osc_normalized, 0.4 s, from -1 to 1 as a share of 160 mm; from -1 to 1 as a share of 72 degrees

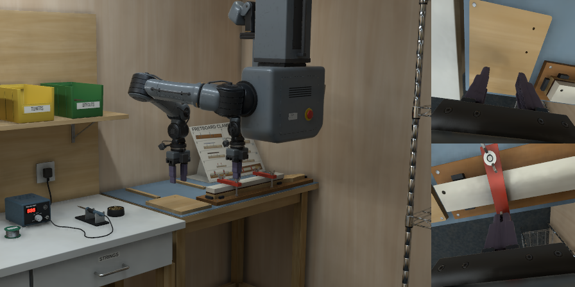R 335 -122 1010, 0 0 -100, 0 -100 0, 3. L 432 133 1015, 0 0 -100, -1 -100 0, 48. Base. Camera -1492 1838 1588, 70 -70 -16, -71 -71 1

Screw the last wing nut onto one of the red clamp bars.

[0.000, 0.000, 0.000, 0.000, 0.000, 0.000, 0.19, 0.000, 0.000, 0.000, 0.000, 0.000, 0.000, -0.02, 0.000, 0.000, 0.000]
